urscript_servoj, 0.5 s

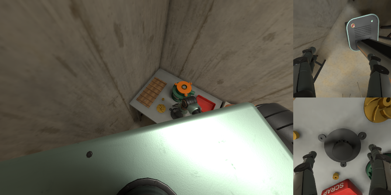R joints -22 20 99 19 -77 -4, 288 -340 53, 0 0 -100, 99 13 0, 126, tips 0 -75 145, 12 74 147, -12 74 146. L joints -58 10 116 6 -58 80, 69 275 53, 0 0 -100, -27 -96 0, 126, tips 0 75 146, 12 -74 147, -12 -74 147. Torso joints 907. Base. Camera 110 -14 867, 42 -10 -90, -23 -97 0
servoj([-0.3759, 0.3454, 1.7341, 0.3257, -1.3523, -0.0764]) # right
rq_move(0) # right
set_thumb([0.000, -0.075, 0.145]) # right
set_index([0.012, 0.074, 0.147]) # right
set_middle([-0.012, 0.074, 0.146]) # right
servoj([-1.0063, 0.1766, 2.0161, 0.1101, -1.0054, 1.3893]) # left
rq_move(0) # left
set_thumb([0.000, 0.075, 0.146]) # left
set_index([0.012, -0.074, 0.147]) # left
set_middle([-0.012, -0.074, 0.147]) # left
set_torso([0.907])
set_base([0.000, 0.000, 0.0000])

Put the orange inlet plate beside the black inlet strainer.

servoj([-0.3092, 0.4610, 2.0746, 0.4387, -1.7164, 0.0318]) # right
set_middle([-0.012, 0.073, 0.147]) # right
servoj([-1.0057, 0.1753, 2.0166, 0.1089, -1.0066, 1.3888]) # left
set_thumb([0.000, 0.075, 0.145]) # left
set_base([0.000, 0.000, 0.0004])
